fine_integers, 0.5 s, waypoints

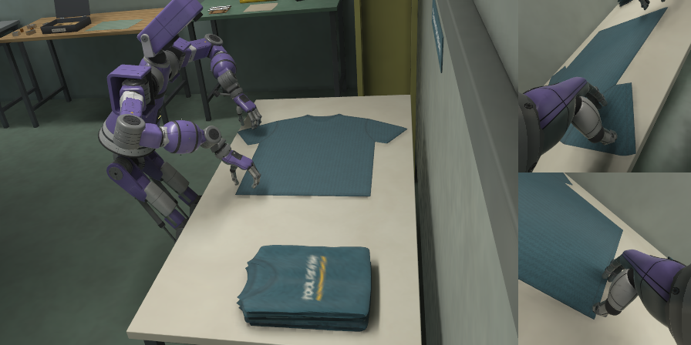R 478 -303 847, 0 -1 -100, 100 0 0, 55, tips 15 12 124, 21 81 126, 4 82 125, -12 83 122. L 368 187 848, 0 1 -100, -87 50 0, 55, tips 15 -12 124, 21 -82 126, 4 -82 125, -12 -83 122. Base. Camera 1028 -1932 1858, -25 83 -50, 97 22 -13
47790,-30334,84720,22199,22171,-101,5463,1451,1212,12407,2098,8150,12559,405,8201,12534,-1242,8263,12169,36780,18685,84784,-15739,27155,69,5509,1465,-1162,12412,2094,-8151,12558,411,-8191,12532,-1238,-8281,12162,0,0,0

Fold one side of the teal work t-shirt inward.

47811,-30238,81622,22174,22214,-72,5481,1464,1182,12409,2095,8168,12560,406,8218,12537,-1244,8246,12168,35088,18666,81679,-15727,27178,65,5527,1477,-1130,12414,2090,-8169,12559,412,-8208,12535,-1241,-8264,12160,0,0,0
